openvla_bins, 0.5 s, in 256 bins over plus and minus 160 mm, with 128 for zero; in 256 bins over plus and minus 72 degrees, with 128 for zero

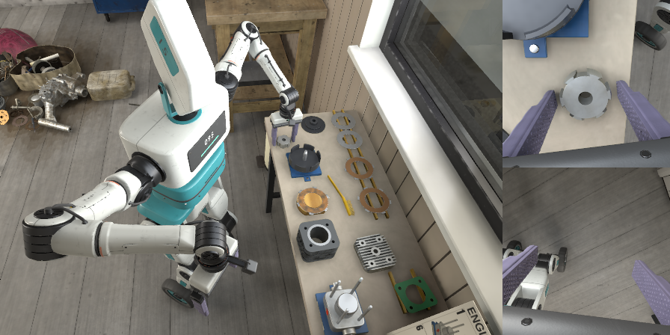R -83 301 885, -1 62 79, -48 69 -55, 128. L 147 -123 1590, -1 62 79, -96 21 -18, 81. Base. Camera 1188, 1 -62 -79

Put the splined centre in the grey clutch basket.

128 128 128 128 128 128 255 129 128 128 128 128 128 108 128 128 128
